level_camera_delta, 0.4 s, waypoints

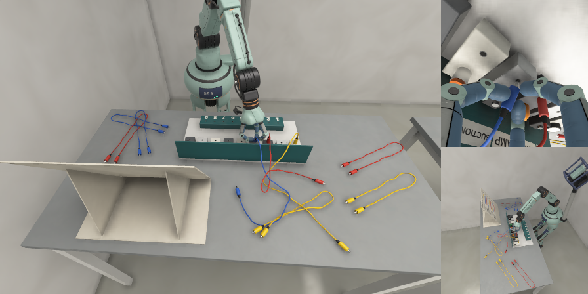R 133 629 602, 18 94 -28, 96 -11 25, 13, tips 0 -15 133, 14 8 141, -9 10 132. Base. Camera 688, -2 74 67, 100 2 0

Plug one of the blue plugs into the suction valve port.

R502503509510500498487t500506496i500500500m503493496 B500500500
